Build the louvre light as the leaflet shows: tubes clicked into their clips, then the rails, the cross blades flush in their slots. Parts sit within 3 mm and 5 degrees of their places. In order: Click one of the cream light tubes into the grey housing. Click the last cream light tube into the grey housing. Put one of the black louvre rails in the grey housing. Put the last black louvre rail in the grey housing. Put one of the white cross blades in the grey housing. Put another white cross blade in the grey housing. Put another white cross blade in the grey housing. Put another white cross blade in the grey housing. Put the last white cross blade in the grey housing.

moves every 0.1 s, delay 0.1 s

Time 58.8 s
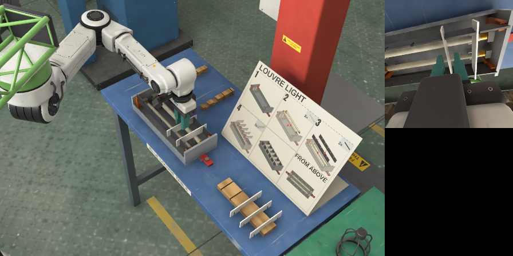C549 R494800514499600500560500420022e423735562

R519482474
R527490462
R530496457
R532499455e546505476
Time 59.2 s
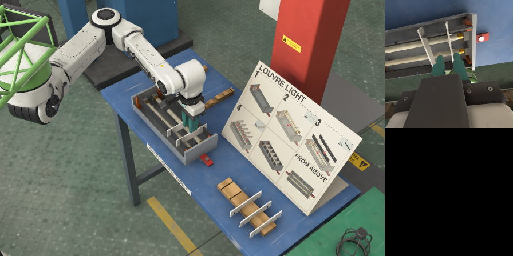C549 R502794502499600500560500420022e433731557

R532499455
R532500455
R532500455
R532500455
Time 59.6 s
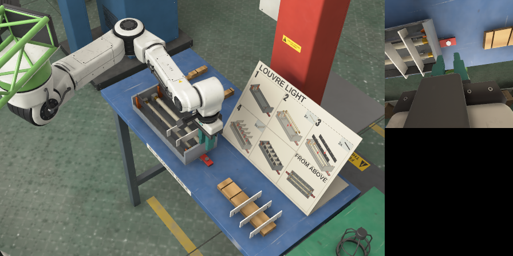C549 R515794483499600500560501420022e453732545

R532500455
R532500455
R531500455
R531502455
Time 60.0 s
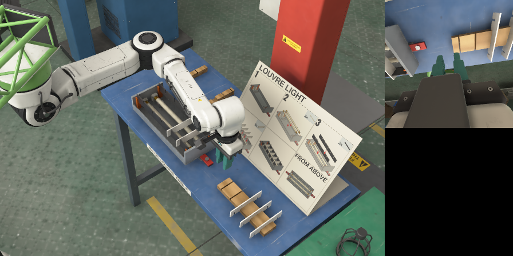C549 R529794463499600500560501420022e469732528

R531505456
R529511459
R525516465
R516517478
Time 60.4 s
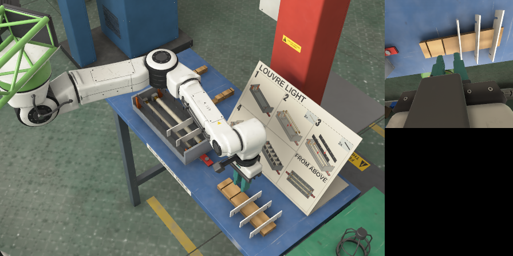C549 R541797445498600500560501420022e480733508

R508515490
R503509498
hold
hold
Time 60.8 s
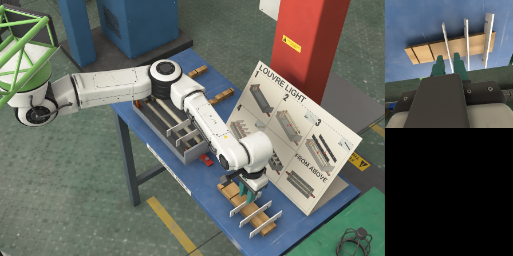C549 R544802441499600500560500420022e483737500

hold
R499504500
R499510500500500499500
R500517500
R500520500501499499500
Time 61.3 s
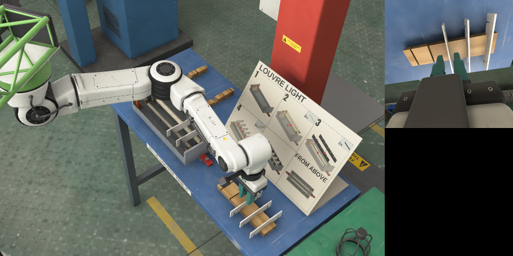C549 R544805441500600500560500420022e482738501

R500518500
R500513500
R500506500
hold
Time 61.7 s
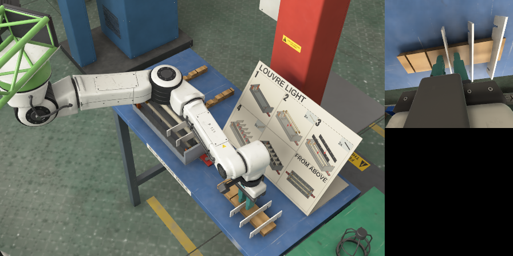C549 R544812441500600501561500421022e482741500

hold
R500500500500500500478
hold
hold
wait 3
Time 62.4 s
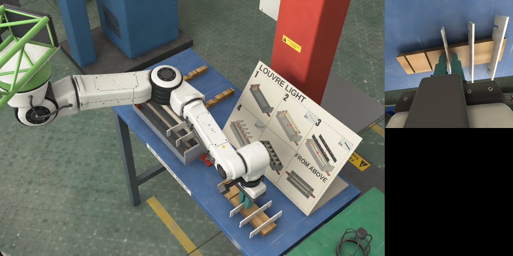C549 R544812441500600501561500421009e482742500

R499498500
R499493500
R499485501
R498473504
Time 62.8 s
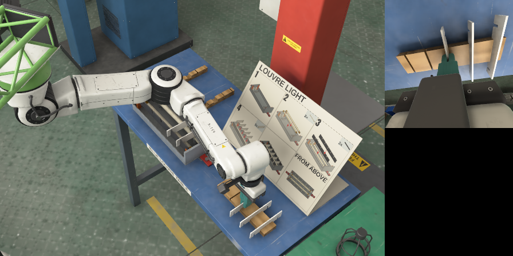C549 R544811441500600500561500421002e482741500

R495462509500500500500e496482514
R487460519e491481526
R479466528e486483536
R473476537
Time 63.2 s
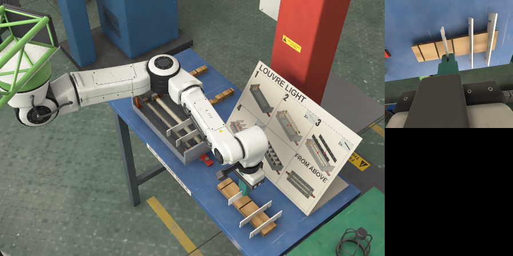C549 R541797445501600500561500420002e481734506

R470485541
R468493543
R468497544
R468500544
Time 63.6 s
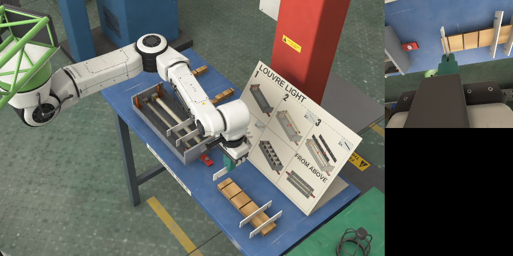C549 R529790462501600500561500420002e471730525

R468500544
R468500544500501501500
R468500544
R468500543
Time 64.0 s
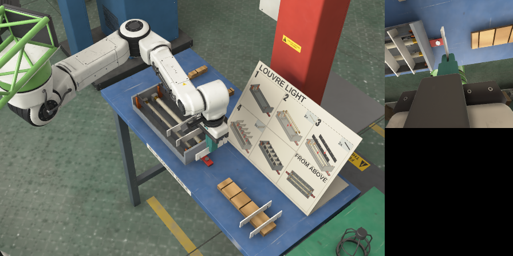C549 R516790480501600500560500420002e456729542

R468500543
R468500544e454503527
R468500544
R468500543
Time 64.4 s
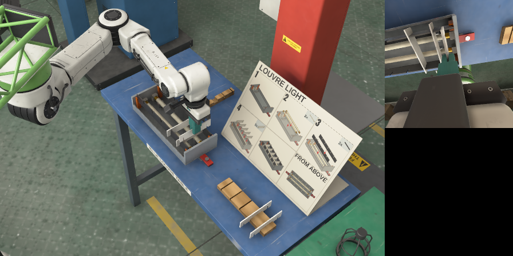C549 R501790502501600500560500420002e432730558

R469500543
R470502541
R473505536
R482508525
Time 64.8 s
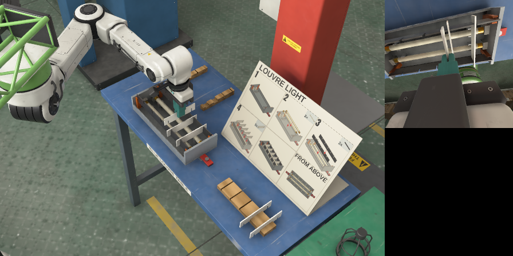C549 R490790517500600500560500420002e417729563

R490508514500500500500
R496505505
hold
hold
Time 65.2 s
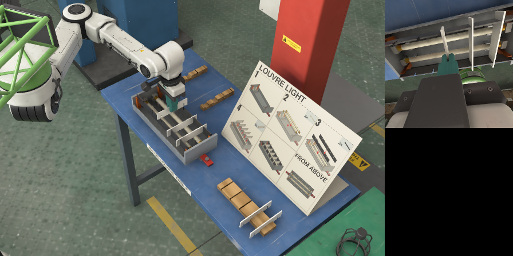C549 R485793525500600500560500420002e409731565

hold
R501502500
R501504500
R501505500
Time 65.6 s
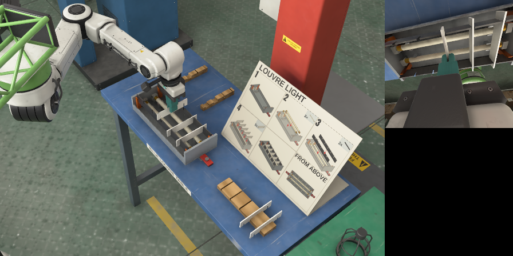C549 R485794525500600500560500420002e409731565

R500506500
R500508500
R500510500
R500512500
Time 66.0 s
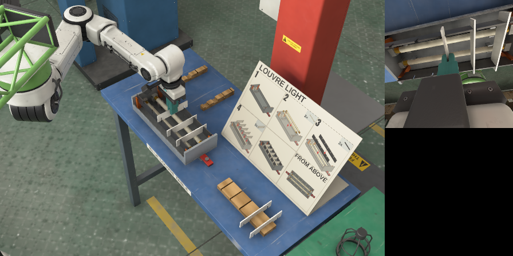C549 R485797525500600500560500420002e409733565

R500512500
R500510500
R500508500
R500506500
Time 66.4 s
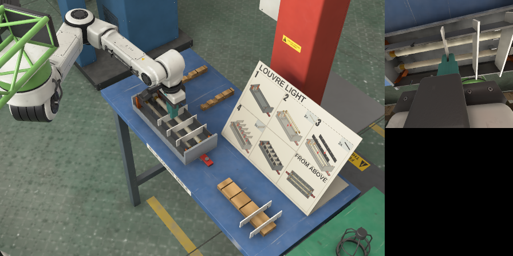C549 R485802525500600500560500420002e409736565

R500504500
R500502500
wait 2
R500502500500500501520
hold
R500501500
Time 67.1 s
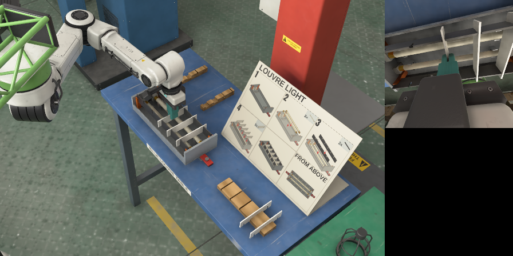C549 R485803525500600500560500420002e409737565

hold
hold
R500497500
R500489500
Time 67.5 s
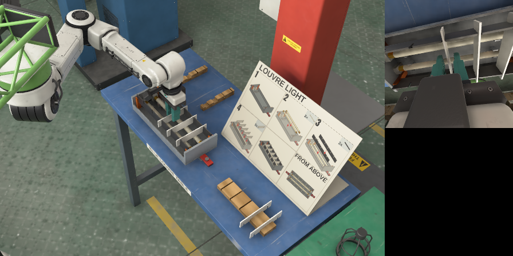C549 R485803525500600500560500420022e410737565

R501480497
R509478486
R519481473
R528489463e544497490
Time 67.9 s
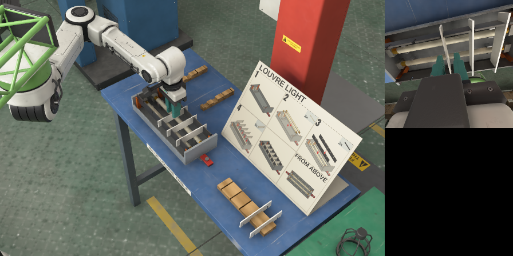C549 R486797523500600500560500420022e412733565

R532495457e550502485
R533499454
R533500454
R532500455
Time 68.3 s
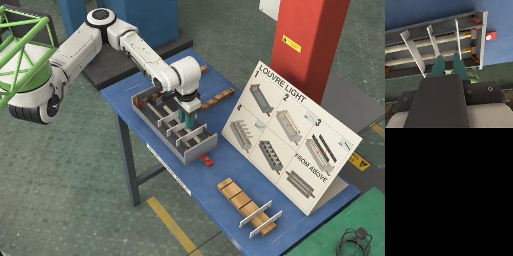C549 R499794505500600500560501420022e432732558

R532500455
R533500454
R533500454500499500500
R533500455
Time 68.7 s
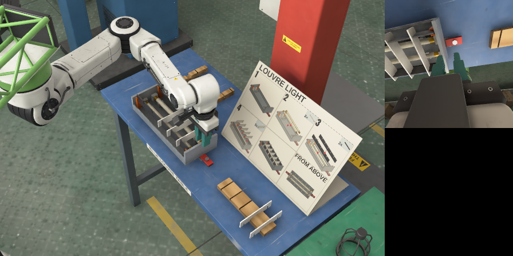C549 R513794486499600500560501420022e452732546

R533499455
R533499455
R533500455
R533500455
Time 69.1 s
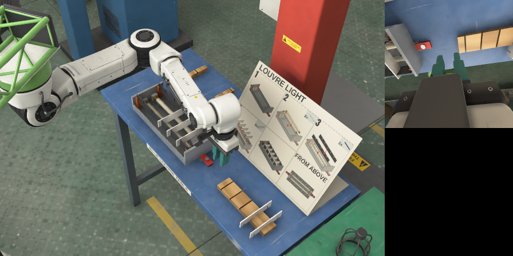C549 R526794467499600500561501421022e468732529

R533500455
R533502455
R532505456
R530511459
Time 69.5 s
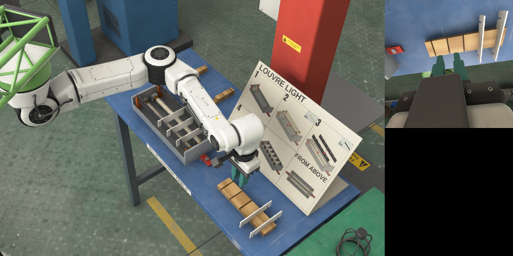C549 R540794447499600500561501421022e480732508

R526516465
R517518477
R508515490
R503509498
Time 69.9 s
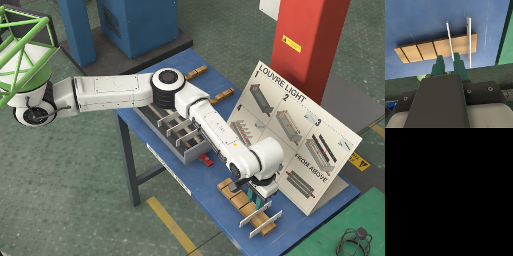C549 R550800432499600500561501420022e485736488

hold
hold
hold
hold
R500504500
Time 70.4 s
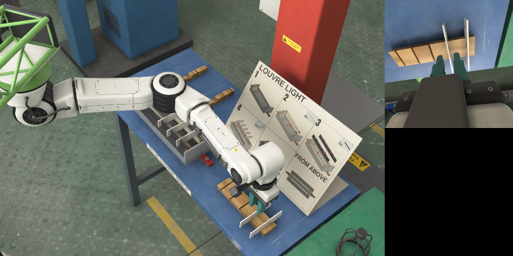C549 R551802432499600500561501420022e486737487

R500509500
R500516500
R500520501
R500519501
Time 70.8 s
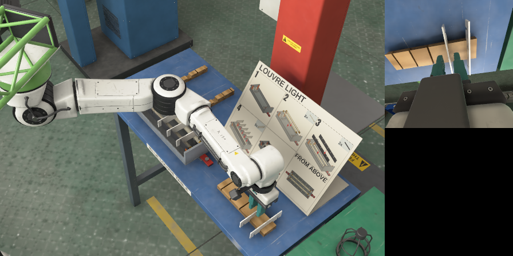C549 R551807432499600500561501421022e486739487

R500513500
R499506499
hold
R500500500
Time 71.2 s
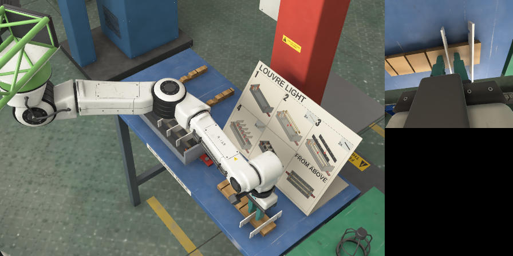C549 R551812432499600500561501421022e485742486

hold
hold
R500499500500500499478
hold
R500500500500500500500
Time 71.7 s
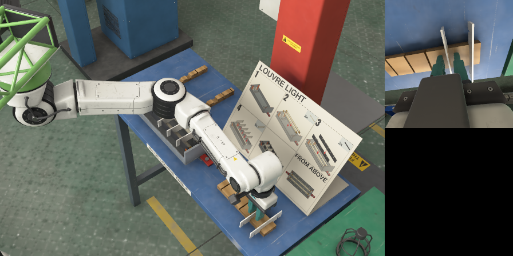C549 R551812432500600500561500420022e485742486

R500500500
hold
hold
hold
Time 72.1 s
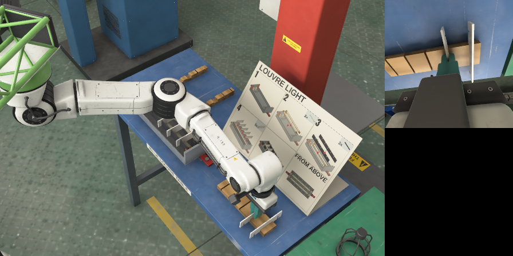C549 R551812432500600500561500421003e485742486

hold
R500496500
R500490500
R498478502e499492507
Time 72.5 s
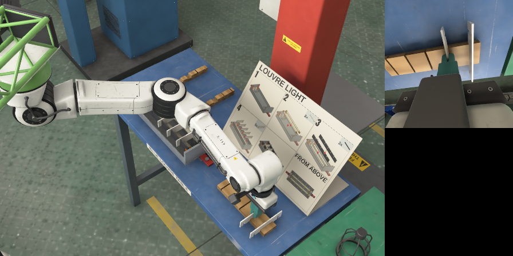C549 R551811432500600500561500420002e485742486

R496466506
R490460514
R482462524
R475471534
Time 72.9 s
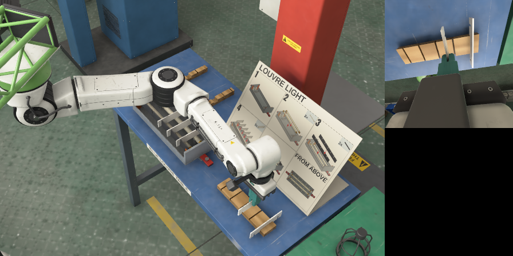C549 R548797436500600500561500420002e485736492

R470481540
R468490543
R467496545
R467499545
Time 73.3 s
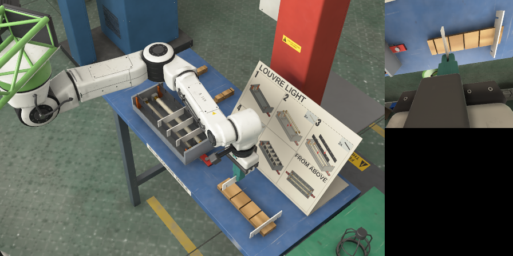C549 R536790453501600500561500420002e478731513

R467500544
R467500544
R467500544499500501500
R467500545
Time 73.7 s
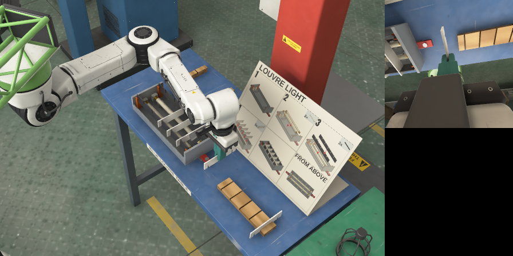C549 R522790472500600500561500420002e465730533

R467500544e460505536
R467500544
R467500544
R467500544
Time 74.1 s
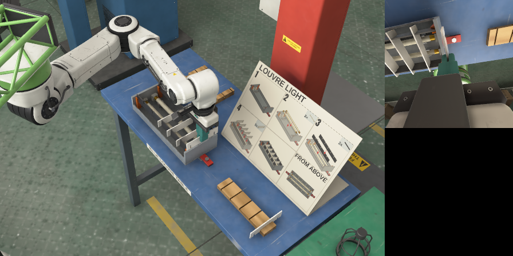C549 R509790491500600499561499420002e448731549

R467500544
R468500544
R468500544
R468500544
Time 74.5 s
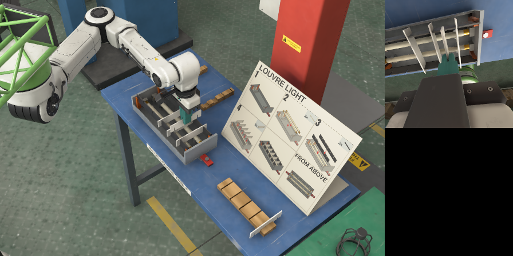C549 R495790510500600499561499420002e428731560

R467500544
R468501542
R471503539
R477506531e465506504
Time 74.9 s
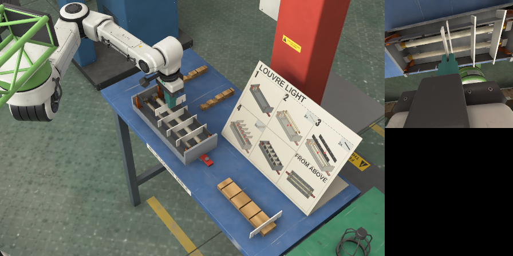C549 R482790528500600499561499420002e407730565

R485508520e477509501
R493507509
R498503503
hold
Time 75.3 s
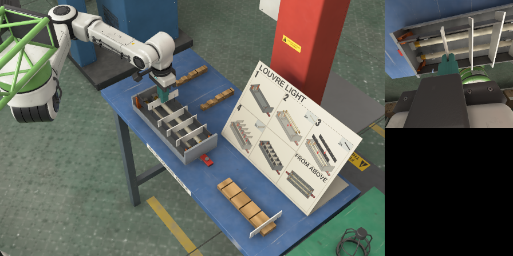C549 R477793536500600499561500420002e396733566

hold
hold
R500502500
R500504500
R500506500
